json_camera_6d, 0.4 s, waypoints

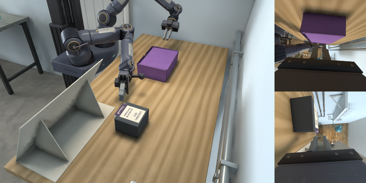R -72 22 928, -7 68 -73, 0 -73 -68, 20. L 186 -347 1315, -34 90 -28, 92 25 -31, 13. Base. Camera 1459, 0 -78 -62
{"right": {"position": [-0.072, 0.022, 0.928], "rotation": [0.997, 0.050, -0.055, -0.001, -0.734, -0.680], "gripper": 0.020}, "left": {"position": [0.186, -0.347, 1.315], "rotation": [0.215, 0.359, 0.908, 0.916, 0.248, -0.315], "gripper": 0.013}, "base": [0.000, 0.000, 0.000]}

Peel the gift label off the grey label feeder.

{"right": {"position": [-0.075, 0.031, 0.928], "rotation": [0.998, 0.046, -0.052, -0.001, -0.740, -0.673], "gripper": 0.020}, "left": {"position": [0.186, -0.346, 1.316], "rotation": [0.214, 0.358, 0.909, 0.916, 0.249, -0.314], "gripper": 0.013}, "base": [0.000, 0.000, 0.000]}
